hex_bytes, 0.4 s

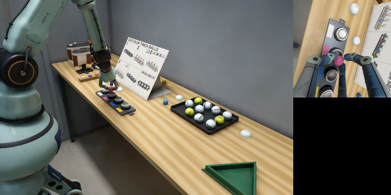R -195 501 1116, 4 86 50, 90 -25 36, 22, tips 0 -21 147, 12 7 144, -19 12 147. Base. Camera 585, 0 46 89, 100 0 0

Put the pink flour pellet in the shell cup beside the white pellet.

7D97F692C800800800F24800800800800800800800800800800800800
